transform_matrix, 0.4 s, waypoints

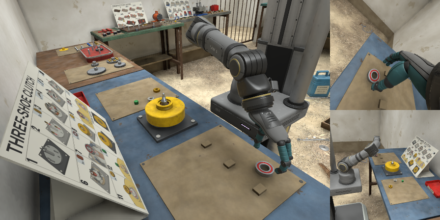R 383 328 52, 0 0 -100, 26 97 0, 66, tips 13 0 105, 20 78 106, 5 79 106. Base. Camera 731 495 405, -39 -75 -54, -86 51 -8
matrix: -0.967 0.257 0.001 0.383 0.257 0.967 0.002 0.328 0.000 0.002 -1.000 0.052; gripper: 0.066; thumb: 0.013 0.000 0.105; index: 0.020 0.078 0.106; middle: 0.005 0.079 0.106
base: 0.000 0.000 0.000

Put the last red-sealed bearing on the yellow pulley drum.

matrix: -0.966 0.257 0.000 0.384 0.257 0.966 0.002 0.328 0.000 0.002 -1.000 0.041; gripper: 0.061; thumb: 0.013 0.005 0.105; index: 0.020 0.074 0.106; middle: 0.005 0.076 0.106
